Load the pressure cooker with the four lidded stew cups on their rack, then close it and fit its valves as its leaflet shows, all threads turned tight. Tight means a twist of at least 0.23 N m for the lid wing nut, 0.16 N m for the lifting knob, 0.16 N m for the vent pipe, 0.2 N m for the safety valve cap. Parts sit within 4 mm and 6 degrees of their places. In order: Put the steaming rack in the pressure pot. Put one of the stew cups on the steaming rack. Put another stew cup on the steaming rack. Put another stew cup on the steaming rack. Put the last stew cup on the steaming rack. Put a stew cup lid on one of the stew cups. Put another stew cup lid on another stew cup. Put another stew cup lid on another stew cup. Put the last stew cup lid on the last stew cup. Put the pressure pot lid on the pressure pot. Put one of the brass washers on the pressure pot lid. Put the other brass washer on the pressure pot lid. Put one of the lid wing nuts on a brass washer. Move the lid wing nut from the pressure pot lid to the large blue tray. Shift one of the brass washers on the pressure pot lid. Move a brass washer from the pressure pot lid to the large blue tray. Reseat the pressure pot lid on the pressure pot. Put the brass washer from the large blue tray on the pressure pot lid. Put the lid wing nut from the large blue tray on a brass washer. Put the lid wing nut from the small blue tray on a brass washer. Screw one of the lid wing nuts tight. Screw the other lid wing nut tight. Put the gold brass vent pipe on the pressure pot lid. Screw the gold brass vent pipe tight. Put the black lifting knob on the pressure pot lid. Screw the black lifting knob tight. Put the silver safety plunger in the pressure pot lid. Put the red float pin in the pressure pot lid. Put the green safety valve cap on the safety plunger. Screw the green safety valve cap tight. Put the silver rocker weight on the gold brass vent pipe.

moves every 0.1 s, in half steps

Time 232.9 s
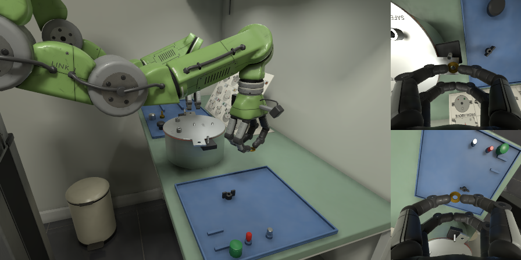C524 R534574389500600500423500436014t518484631i518515631m482502628r482488629e465524354 L497581489501600500487500599014t519510630i518480630m482494631r482506631e432536451

L499484498
Lt500496498i500506497
L498498501
hold
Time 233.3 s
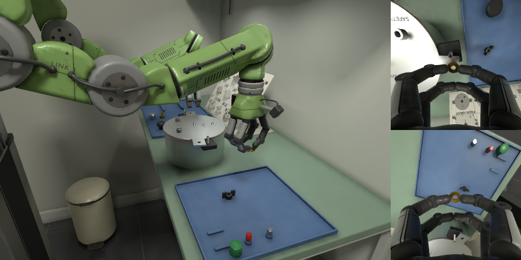C524 R534574389500600500423500436014t518484631i518515631m482502628r482488629e465524354 L498579489500600500487500599014t519510630i518480630m482494631r482506631e432535451

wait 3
L497498499
hold
hold
L487496514500502500500
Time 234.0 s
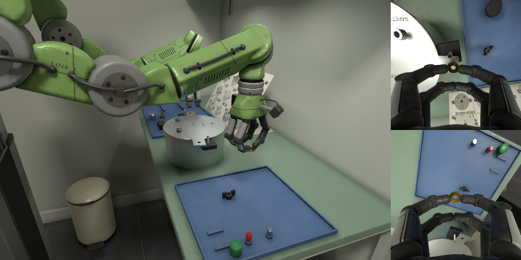C524 R534574389500600500423500436014t518484631i518515631m482502628r482488629e465524354 L497579489500600500488500599014t519510630i518480630m482494631r482506631e432535451

L476496534500504500500
L460506559500508500500
L449524578500512500500
L437546592500514500500
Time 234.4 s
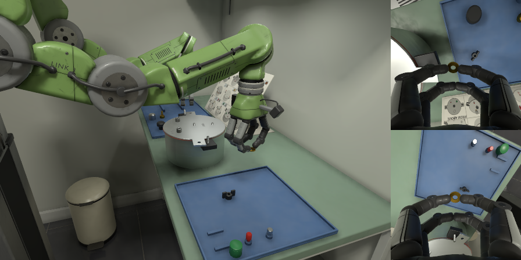C524 R534574389500600500423500436014t518484631i518515631m482502628r482488629e465524354 L491581500500600500493500600014t519510630i518480630m482494631r482506631e430535455

L435562597500512500500
L434574596502512499500
L440574593502512499500
L447568579502512499500
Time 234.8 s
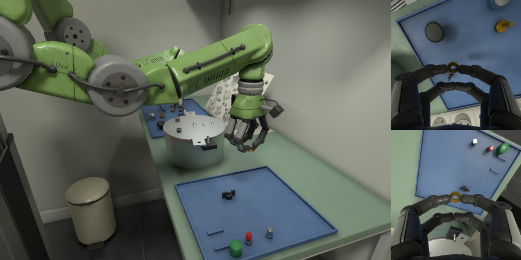C524 R534574389500600500423500436014t518484631i518515631m482502628r482488629e465524354 L477597523500600499503501600014t519510630i518480630m482494631r482506631e426535463

Rt500506496i500493497 L458558564504510498500
L472556536
L488552514
L496548502503500501500
